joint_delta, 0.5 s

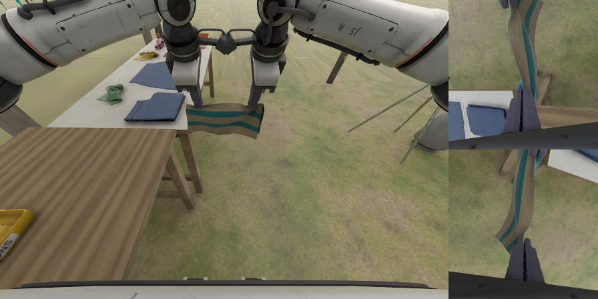R joints 101 23 -83 86 -98 93 -28, 570 -89 211, 35 0 -94, 94 0 35, 2. L joints 102 22 -83 85 82 -92 -28, 571 82 211, 34 0 -94, -94 0 -34, 2. Torso joints 355. Base. Head 0 49. Camera 148 0 471, 66 0 -75, 0 -100 0

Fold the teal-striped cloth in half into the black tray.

R500500500499500500500498 L500499500499500500499501 B354500501 E500500
